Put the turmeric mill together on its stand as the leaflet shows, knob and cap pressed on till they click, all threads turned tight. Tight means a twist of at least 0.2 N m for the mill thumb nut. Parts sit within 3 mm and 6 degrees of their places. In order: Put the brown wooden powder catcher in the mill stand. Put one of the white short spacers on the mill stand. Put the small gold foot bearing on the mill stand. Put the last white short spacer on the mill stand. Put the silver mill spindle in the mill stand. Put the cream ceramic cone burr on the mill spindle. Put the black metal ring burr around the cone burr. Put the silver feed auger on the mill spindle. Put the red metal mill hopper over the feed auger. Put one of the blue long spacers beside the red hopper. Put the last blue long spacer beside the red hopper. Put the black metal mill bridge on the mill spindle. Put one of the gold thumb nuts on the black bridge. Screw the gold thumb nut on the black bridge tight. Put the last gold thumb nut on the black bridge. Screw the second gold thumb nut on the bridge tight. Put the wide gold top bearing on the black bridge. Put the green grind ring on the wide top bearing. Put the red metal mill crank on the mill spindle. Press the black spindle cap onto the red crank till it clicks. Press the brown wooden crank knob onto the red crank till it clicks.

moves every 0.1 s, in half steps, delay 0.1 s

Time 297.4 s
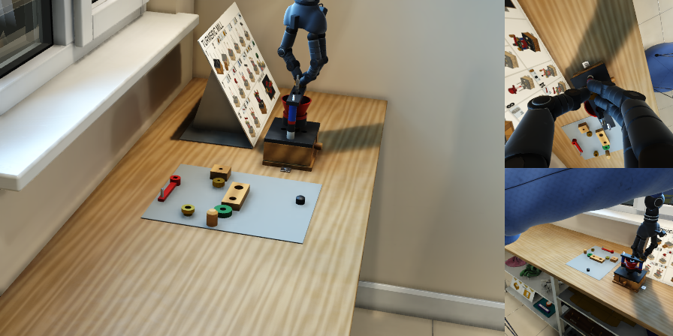C525 R537652721499600500576501435001t500491671i515506675m485522678e634536759

R498492489500502500500t500490502i500513501m500506500
R498492489t500485505i500520503m500506500
Rt500485505i500524504m500503500
Rt500492503i500525505m500499500
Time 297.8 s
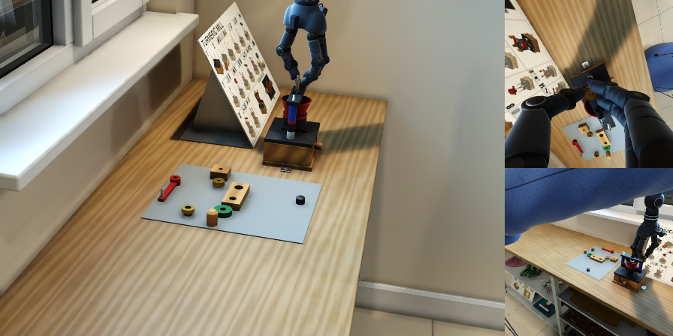C525 R536651720500600500576501435024t500477675i515519676m485528678e633535758

Ri500510502m500497500
Ri500498501
Ri500494500
hold
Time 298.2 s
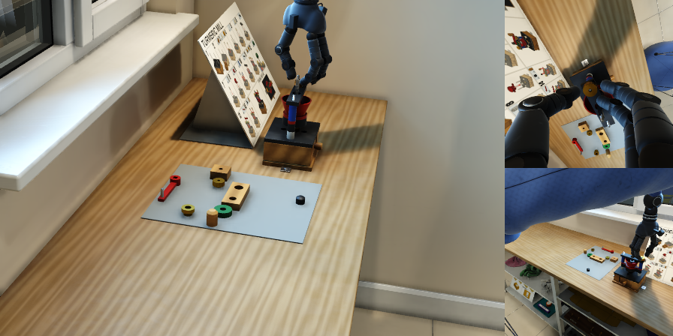C525 R536651720500600500576500435029t500474676i515527678m485525678e633535758

R503498499
R503498499t500500501
hold
hold
hold
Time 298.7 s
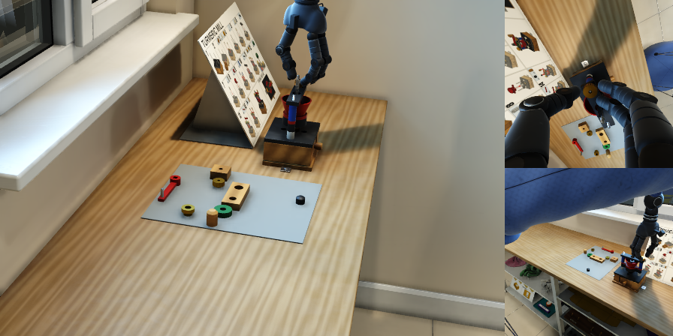C525 R536651720500600500576500435028t500474677i515525678m485525678e634536759

R501484498
R499468496
R495448490e499476491
R491438482500502500500t500498500i500501500m500502501e492458480
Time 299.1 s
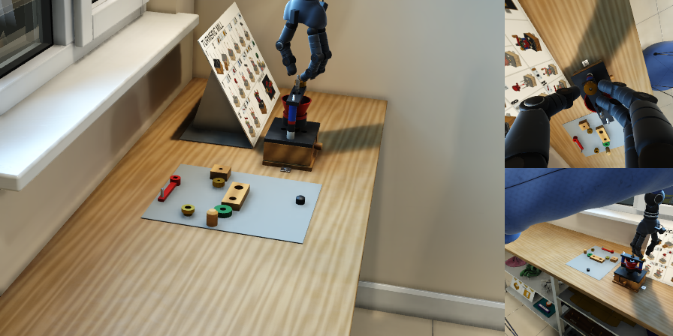C525 R536646720499600500576500435028t500474677i515525678m485525678e634532758

R486450478501514498500e484466480
R484472473501528498500m500501500e477484481
R479492469500534500500i500501500e471488479
R476500466500536500500e469480474
